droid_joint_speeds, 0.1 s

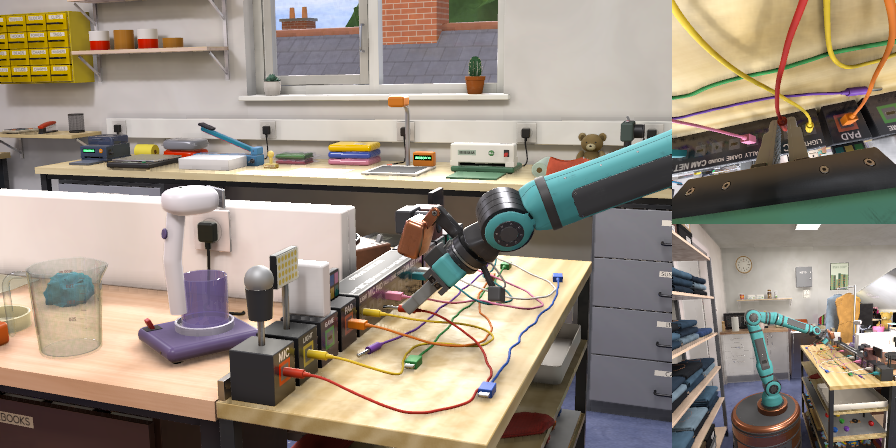R joints -34 -16 127 -23 27 31, 545 284 50, 66 24 -71, -35 94 0, 11. Base. Camera -344 1385 471, 68 -70 -19, -72 -69 -3

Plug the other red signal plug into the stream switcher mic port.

[0.05, 0.15, -0.11, 0.03, -0.05, -0.05, 1.00, 0.000, 0.000, 0.00]
